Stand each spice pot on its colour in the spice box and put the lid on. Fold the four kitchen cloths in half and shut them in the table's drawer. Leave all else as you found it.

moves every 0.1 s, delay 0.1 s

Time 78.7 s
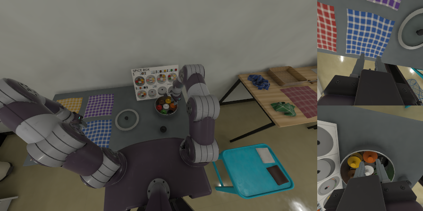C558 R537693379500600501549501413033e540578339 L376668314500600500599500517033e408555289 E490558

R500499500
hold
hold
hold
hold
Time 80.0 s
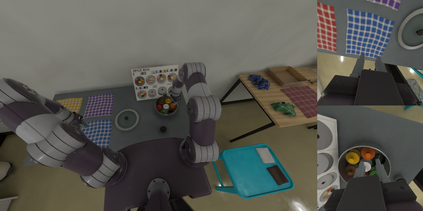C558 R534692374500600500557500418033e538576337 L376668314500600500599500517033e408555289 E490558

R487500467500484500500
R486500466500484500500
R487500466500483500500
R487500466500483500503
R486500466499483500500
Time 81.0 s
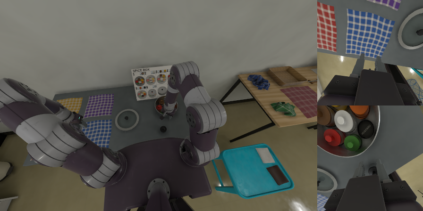C558 R520693339500600501594500465036e525568324 L376668314500600500599500517033e408555289 E490558

R487500466499483500500
R487501467500484501500e486500482 Le499500500
R488508471500486501500e484506488
R492516477500489500500e482514500
R496525487500494500500
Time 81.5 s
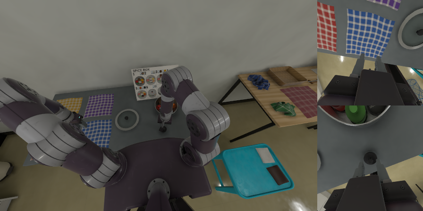C558 R513696324500600501600500492036e517569319 L376668314500600500599500517033e408555290 E490558

R500529495
R501525499
R501517499
R501509499500500500500
hold
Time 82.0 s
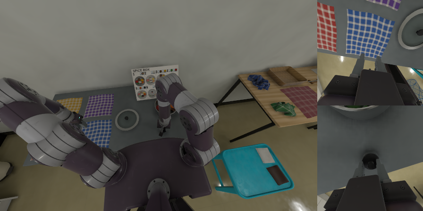C558 R513707323500600500600500493036e513580322 L376668314500600500599500517033e408555289 E490558

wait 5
R501500500
hold
hold
hold
R501499499500500500493
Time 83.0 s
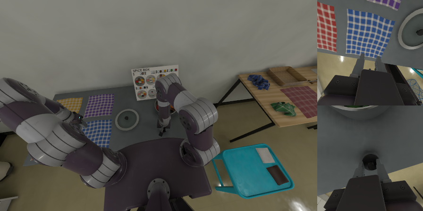C558 R513707323500600500600500494036e513581323 L376668314500600500599500517033e408555289 E490558

hold
R501499499500500500493
hold
R501500500500500501493
hold
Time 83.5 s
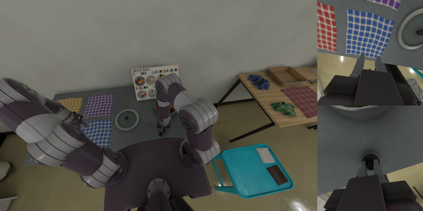C558 R513707323500600500600500494018e513581323 L376668314500600500599500517033e408555289 E490558

R501500499500500500493
hold
R501500499500500500493
hold
hold
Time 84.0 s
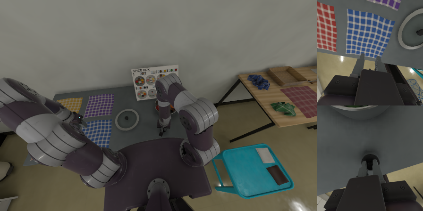C558 R513707323500600500600500493018e514581323 L376668314500600500599500517033e408555289 E490558

R501492500
R502483501
R502472503
R503465505e508467495 Le501500500
R506462509e511464496 Le500502500
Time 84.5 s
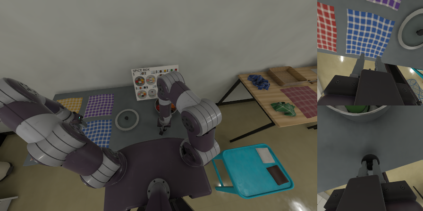C558 R513699324500600500600500494018e516570320 L376668314500600500599500517033e408555289 E490558

R508462513e518466491
R510466519500498500500
R511472524500496500500
R515483531500492500500
R517492536500488499500
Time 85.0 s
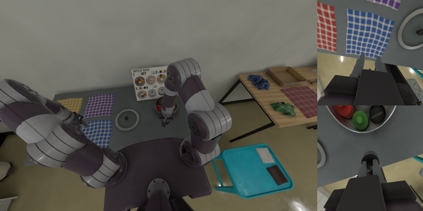C558 R517683334500600500600500498018e526558318 L376669314500600500599500517033e408556289 E490558

R519497538500486499500
R519498539501485499500
R519498539501485500500 L501499499
R519499538501485500500
R517503534501486500500
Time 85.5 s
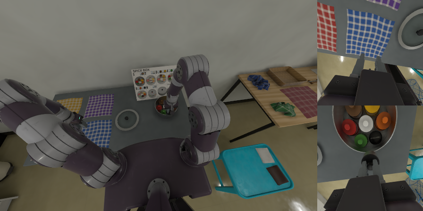C558 R526681353499600499597501523018e534562326 L376669314500600500599500517033e408556289 E490558

R514509529501488499500
R509517518501493499500
R504523507
R502522501
R501517499
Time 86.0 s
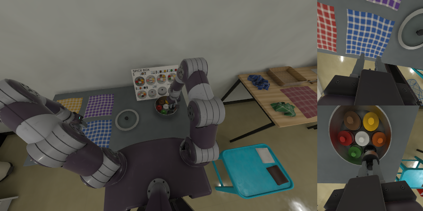C558 R531689363500600500593500537018e535571333 L376669314500600500599500517033e408556289 E490558

R501509499
hold
R501499499
hold
hold
hold
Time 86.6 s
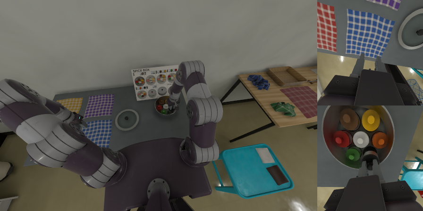C558 R531693364500600500593500536018e535573334 L376669314500600500599500517033e408556289 E490558

R501504499
R500510499
R500517499
R501522499
R501522500
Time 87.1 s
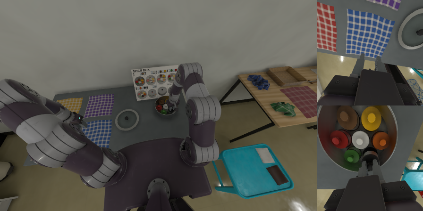C558 R531700364500600500593500536018e535578337 L376669314500600500599500517033e408556289 E490558

R501519499
R501514500
R501510499
hold
R501501499
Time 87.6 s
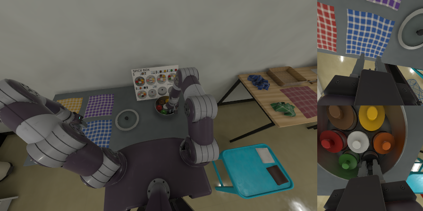C558 R531707364500600500593500536018e535585339 L376669314500600500599500517033e408556289 E490558

hold
hold
R501499499500500500515
hold
hold
hold
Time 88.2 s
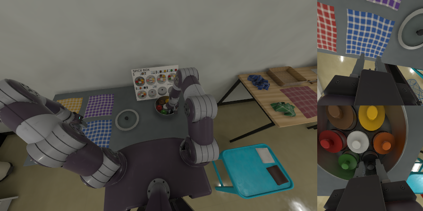C558 R531707364500600500593500536033e535585339 L376669314500600500599500517033e408556289 E490558

R501491500
R501477500
R500466499
R500461498
R501469499
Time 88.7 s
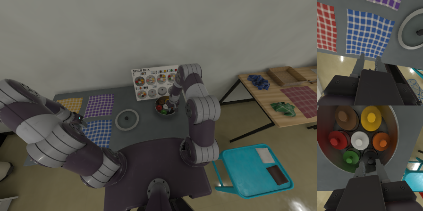C558 R531695364500600501593500536033e535574335 L376669314500600500599500517033e408556289 E490558

R501485500
hold
hold
R501499499
R496499498
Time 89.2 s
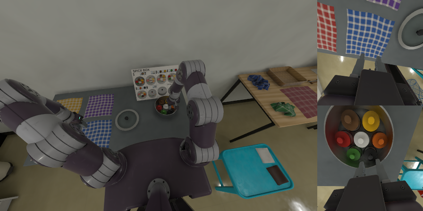C558 R531691364500600500593500536033e535571333 L376669314500600500599500517033e408556289 E490558

R488499496500499500500
R477499495500498500503
R467499494
R460499493500498501503
R457498491500497501500
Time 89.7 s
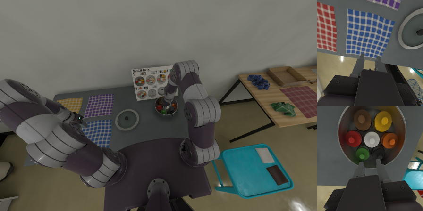C558 R517691362500600500592500539037e526572332 L376669314500600500599500517033e408556289 E490558

R456498491500497501500
R456499491500497501500
R456499491500497501503
R455498491
R455499491500498501500
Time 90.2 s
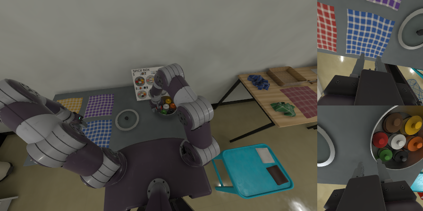C558 R494691357501600500590499543040e512573327 L376669314500600500599500517033e408556289 E490558

R455499492500497501500
R456498492500497501504
R456498491499497501500
R456499491499497501500
R456499491500497501500
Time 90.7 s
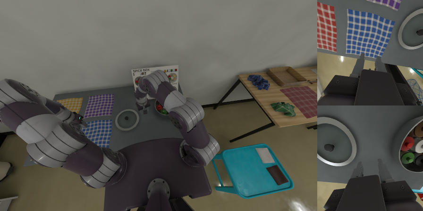C558 R471690354501600500588499547044e499578322 L376669314500600500599500517033e409556289 E490558

R456498491500497501503
R456498492
R457500492500498501500
R458504491500497501500
R464509490
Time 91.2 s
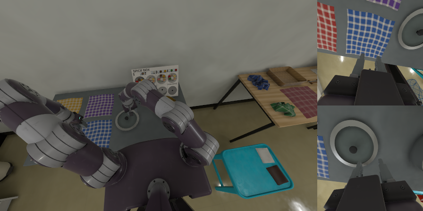C558 R447691350501600500586499551047e487587317 L377669314500600500599500517033e409556289 E490558

R472515491
R480518493500500501503
R487515495
R493510496
R497504498
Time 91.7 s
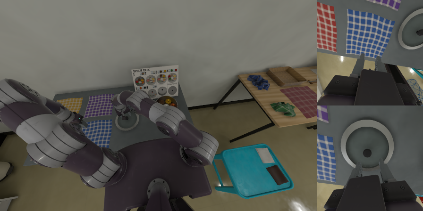C558 R437698346501600500585500552050e482598315 L377669314500600500599500517033e409556289 E490558

hold
hold
hold
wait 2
R500504500
R498510502
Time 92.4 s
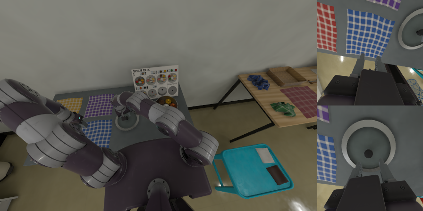C558 R437699347500600500585500552050e482599315 L377669314500600500599500517033e409556289 E490558

R496517504
R496522505
R498523503
R499521501
R500517500
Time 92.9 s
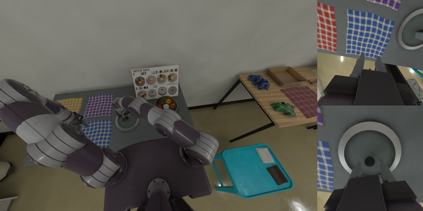C558 R435710349501600500585500552050e481613316 L377669314500600500599500517033e409556289 E490558

R501512499
hold
R501501499
hold
hold
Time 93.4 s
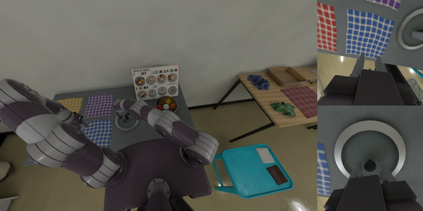C558 R434714349500600500585500552050e481617316 L377669314500600500599500517033e409556289 E490558

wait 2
R501498500500500500460
R501499500500500500460
R502499499500500500460
R502499499500500500490
R502499499500500500490
R502499499500500500490
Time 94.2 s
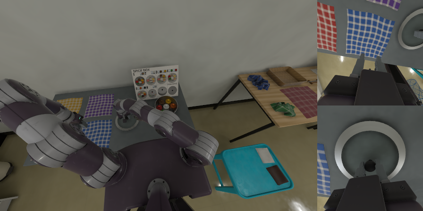C558 R435714349500600500585500552031e481617316 L377669314500600500599500517033e409556289 E490558

hold
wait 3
R501492499
R501484499
R500472500
R501464499
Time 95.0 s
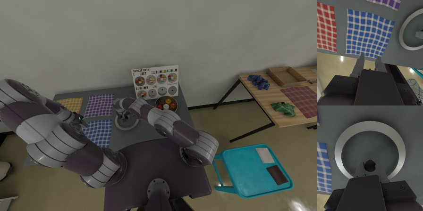C558 R435708349500600500585500552031e481611316 L377669314500600500599500517033e409556289 E490558

R501459499
R501459499
R505463500500500500500
R511469502
R521479506
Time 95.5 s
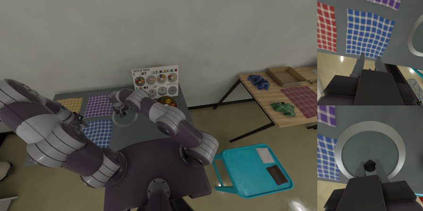C558 R437690349500600500585500552031e483593316 L377669314500600500599500517033e409556289 E490558

R531489510
R538495511
R539497511
R539497511
R539497512
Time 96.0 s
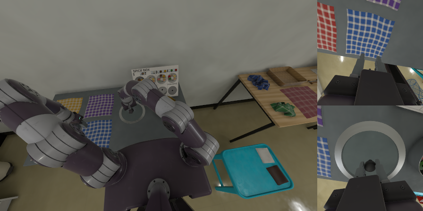C558 R454687355500600500585501552031e492583320 L377669314500600500599500517033e409556289 E490558

R538497512
R538498511
R539498511
R540498511
R539497511
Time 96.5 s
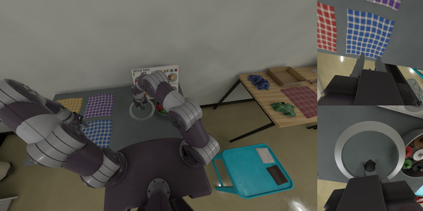C558 R474687361499600500585501552031e503577325 L376669314500600500599500517033e409556289 E490558

R539497511
R539497511501500499500
R539498511
R539498511
R539498512
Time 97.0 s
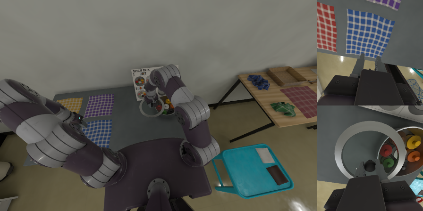C558 R494686367500600500585500552031e514574329 L376669314500600500599500517033e409556289 E490558

R539498511
R539497511
R539497511
R538498511
R531501509
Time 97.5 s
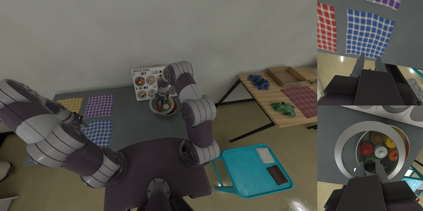C558 R514686373500600500585500552031e526573333 L376669314500600500599500517033e408556289 E490558

R524504507
R515506504
R509506502
hold
hold
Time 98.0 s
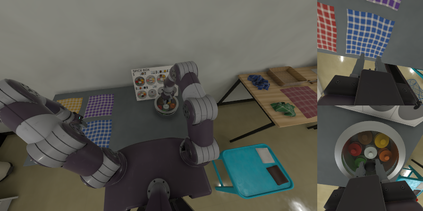C558 R521689375500600500585500552031e530575336 L376669314500600500599500517033e408556289 E490558

hold
R501499499
hold
R501501500
R501504500
R501508499
R501511499
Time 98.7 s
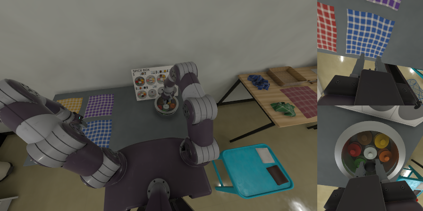C558 R521690376500600500585500552031e530577337 L376669314500600500599500517033e408556289 E490558

R501511499
R501509500
R500507500
R501505499
hold
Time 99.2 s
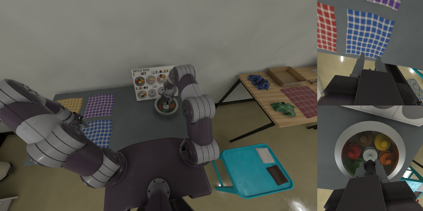C558 R521696376500600500585500552031e529581338 L376669314500600500599500517033e408556289 E490558

R501499499
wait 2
R501500499
R501501499
R501502499
R501502499
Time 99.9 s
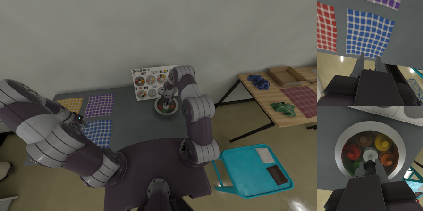C558 R521697376500600500585501552031e530582339 L376669314500600500599500517033e408556289 E490558

R501503499
R501505499
hold
hold
R501503499
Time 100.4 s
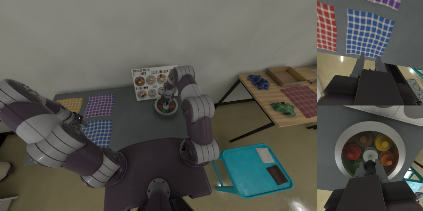C558 R521697377500600500585500552031e530582340 L376669315500600500599500517033e408556290 E490558

R501502499
R501500499
R501498499
R501496499
R501495499
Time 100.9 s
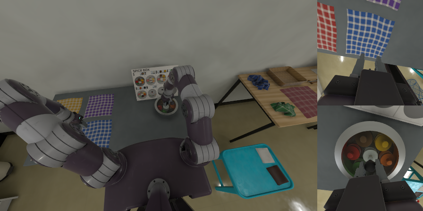C558 R521697376500600500585500552031e529581338 L376669314500600500599500517033e408556289 E490558

hold
hold
hold
hold
R501501499
R501503499
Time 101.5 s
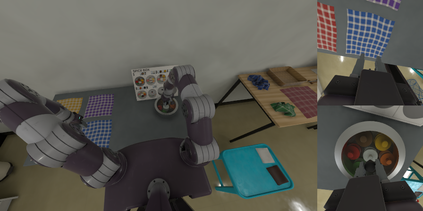C558 R521696376500600500585500552031e529581338 L376669314500600500599500517033e408556289 E490558

R501504499
R501504499
R501506499
R501507499
R501504499
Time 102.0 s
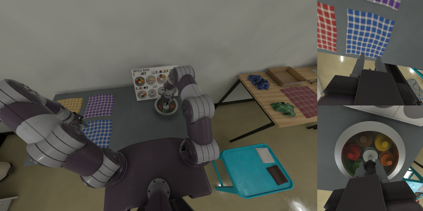C558 R521697377500600500585500552031e529582340 L376669315500600500599500517033e408556290 E490558

R501500498
R501499498
hold
hold
hold
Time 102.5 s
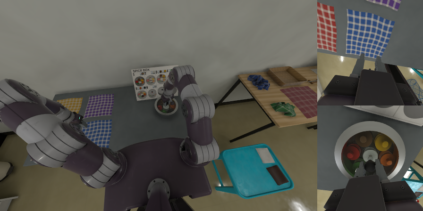C558 R521697376500600500585500552031e529581338 L376669314500600500599500517033e408556289 E490558

R501500499500500500519
hold
hold
hold
R501498499
R501491499
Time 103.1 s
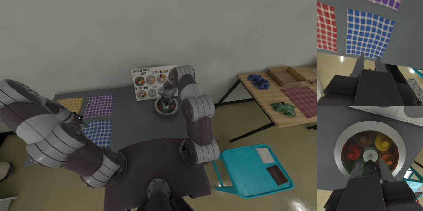C558 R521697376500600500585500552050e529582339 L376669314500600500599500517033e408556289 E490558

R501483499
R501473498
R501466495
R501463491
R501462487
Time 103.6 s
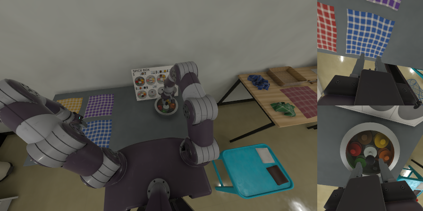C558 R521685374500600501585500552050e530570333 L376669314500600500599500517033e408556289 E490558

R501466486
R501471486
R502478489
R501484492
R501491495
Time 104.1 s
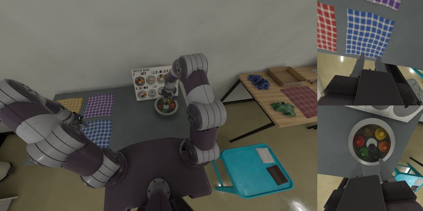C558 R521670369500600501585500552050e532559325 L376669314500600500599500517033e408556289 E490558

R501496498
hold
hold
hold
B498502500
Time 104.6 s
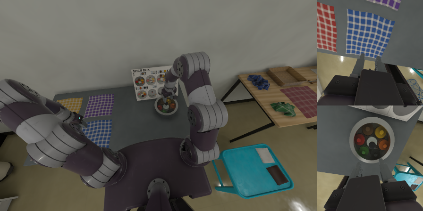C558 R521669368500600500585500552050e532558324 L376669314500600500599500517033e408556289 E490558

B494507500
B489512500
B485517500
B481522500
B476528499
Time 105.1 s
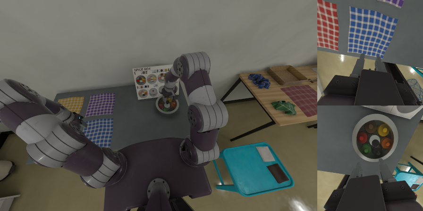C558 R521669367500600500585500552050e530558322 L376669314500600500599500517033e407556287 E490558

B472532499
B468536499
B465539500
B462543500
B459547499
